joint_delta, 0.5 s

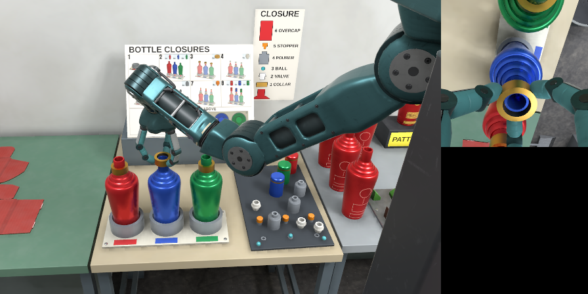R joints -49 41 73 -39 -100 -116, 472 350 239, 0 0 -100, -90 44 0, 34, tips 0 -23 151, 24 14 152, -22 13 151. Torso joints 755. Base. Camera -422 391 839, 82 -18 -54, -19 -98 2

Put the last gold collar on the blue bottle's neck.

R500489468504534528485t500517493i473486486m526488487 B500500500
